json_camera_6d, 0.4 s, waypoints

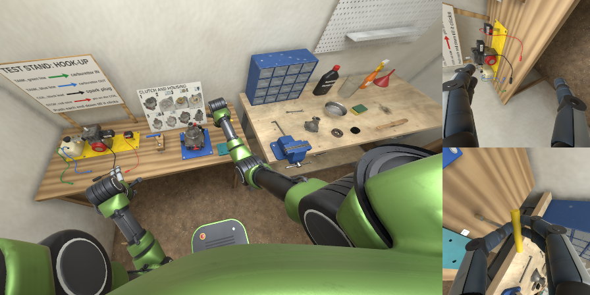R 21 -183 949, 25 -22 94, 24 -93 -28, 7, tips 0 -12 145, 12 13 147, -12 13 146. L -458 162 707, -46 -17 87, 39 84 38, 126, tips 0 75 145, 12 -74 147, -12 -74 147. Base. Head -12 58. Camera 1704, 0 -53 -85
{"right": {"position": [0.021, -0.183, 0.949], "rotation": [-0.939, -0.294, 0.179, 0.237, -0.929, -0.282], "gripper": 0.007, "thumb": [0.000, -0.012, 0.145], "index": [0.012, 0.013, 0.147], "middle": [-0.012, 0.013, 0.146]}, "left": {"position": [-0.458, 0.162, 0.707], "rotation": [0.793, -0.517, 0.321, 0.393, 0.838, 0.379], "gripper": 0.126, "thumb": [0.000, 0.075, 0.145], "index": [0.012, -0.074, 0.147], "middle": [-0.012, -0.074, 0.147]}, "base": [0.000, 0.000, 0.000], "head": [-0.208, 1.014]}

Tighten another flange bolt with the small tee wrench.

{"right": {"position": [0.021, -0.207, 0.910], "rotation": [-0.939, -0.294, 0.180, 0.237, -0.929, -0.283], "gripper": 0.000, "thumb": [0.000, 0.015, 0.130], "index": [0.012, -0.010, 0.136], "middle": [-0.012, -0.008, 0.137]}, "left": {"position": [-0.458, 0.162, 0.707], "rotation": [0.793, -0.518, 0.320, 0.394, 0.837, 0.379], "gripper": 0.126, "thumb": [0.000, 0.075, 0.145], "index": [0.012, -0.074, 0.147], "middle": [-0.012, -0.074, 0.147]}, "base": [0.000, 0.000, 0.000], "head": [-0.208, 1.014]}
